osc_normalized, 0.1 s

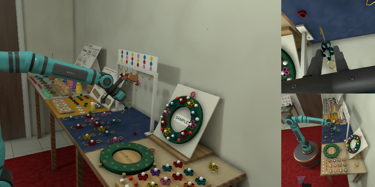R 755 -19 164, 68 -3 -73, -1 100 -5, 26. Base. Camera 91 -1139 601, 54 80 -26, 84 -54 6

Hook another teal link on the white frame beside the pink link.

[0.012, 0.011, 0.089, 0.010, -0.119, 0.010, 0.60, 0.000, 0.000, 0.000]
